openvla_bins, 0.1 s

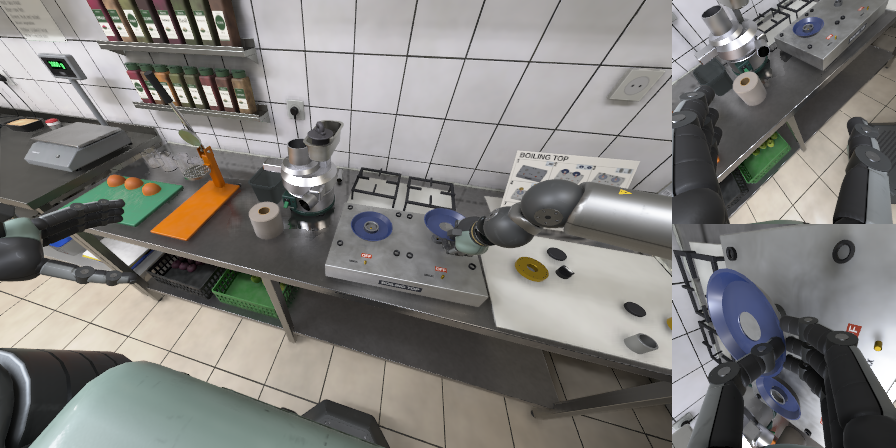R 338 46 642, 9 17 98, -12 98 -16, 0, tips 0 -8 144, 23 5 146, 0 7 146, -23 4 145. L -398 34 410, 64 -5 77, 50 79 -36, 126, tips 0 76 145, 23 -74 147, 0 -74 147, -23 -74 147. Base. Head 16 45. Camera 1474, 0 -71 -71

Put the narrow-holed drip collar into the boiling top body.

127 129 130 128 127 127 0 128 128 128 128 128 128 128 128 128 128 128 128 128 128 128 128 128 128 255 128 128 128 128 128 128 128 128 128 128 128 128 128 128 128 128 128
